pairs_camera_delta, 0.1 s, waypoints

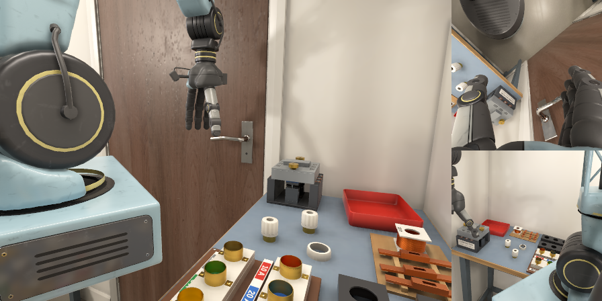R -59 -74 736, -1 98 18, -36 -17 92, 152, tips 0 -92 176, 30 90 178, 0 90 178, -30 90 178. Camera 264, 0 -99 -17

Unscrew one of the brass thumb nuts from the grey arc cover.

position x=+106 y=+6 z=-50 rotation rx=-0.3 ry=+5.5 rz=+0.5 index index_x=+0 index_y=+0 index_z=+0 middle middle_x=+0 middle_y=+0 middle_z=+0 ring ring_x=+0 ring_y=+0 ring_z=+0
